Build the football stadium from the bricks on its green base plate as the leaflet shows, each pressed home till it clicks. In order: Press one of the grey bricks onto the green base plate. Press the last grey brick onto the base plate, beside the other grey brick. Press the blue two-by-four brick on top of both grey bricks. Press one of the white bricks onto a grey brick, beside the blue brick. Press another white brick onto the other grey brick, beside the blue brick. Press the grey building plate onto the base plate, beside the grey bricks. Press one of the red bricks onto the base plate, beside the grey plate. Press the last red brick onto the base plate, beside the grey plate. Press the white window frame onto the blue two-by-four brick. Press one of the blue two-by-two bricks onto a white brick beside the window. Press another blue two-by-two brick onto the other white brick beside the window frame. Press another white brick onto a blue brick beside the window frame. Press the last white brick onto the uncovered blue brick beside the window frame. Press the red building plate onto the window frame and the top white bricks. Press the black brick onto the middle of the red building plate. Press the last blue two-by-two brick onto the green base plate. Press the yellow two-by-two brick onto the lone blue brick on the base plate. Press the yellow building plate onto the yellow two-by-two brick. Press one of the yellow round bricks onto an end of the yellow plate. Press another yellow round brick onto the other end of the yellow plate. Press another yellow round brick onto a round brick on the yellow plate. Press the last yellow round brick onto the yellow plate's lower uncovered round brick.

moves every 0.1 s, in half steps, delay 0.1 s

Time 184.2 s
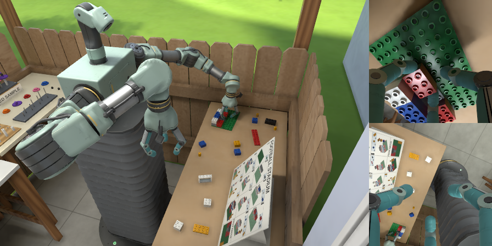C539 R484632385500600500411500545060t500462646i533519647m467519646e430589341 L559745564494600504591507459043t500525644i531487646m472489645e502654582

L498506501
hold
L496508500
hold
hold
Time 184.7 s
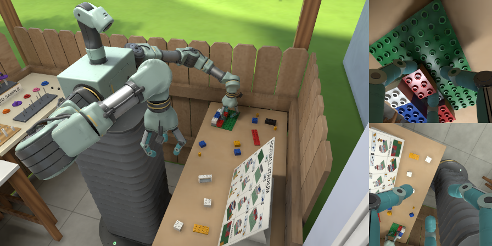C539 R484632385500600500411499545060t500462646i533519647m467519646e430589341 L559745564494600504591507459043t500525644i530487646m472489644e503654581

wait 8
L496504500501502497500
L496500500502504495500
L496500500502504495500
L496502500
L494504501
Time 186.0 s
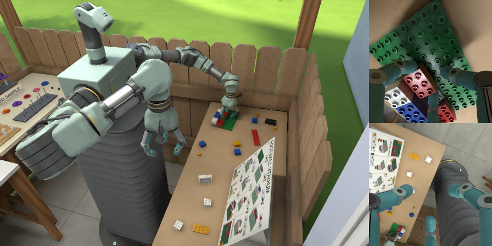C539 R484632385500600500411499545060t500462646i533519647m467519646e430589341 L559745564496600505590505457043t500525644i530487646m472489645e502654583

hold
L491504500
hold
L494504496
hold
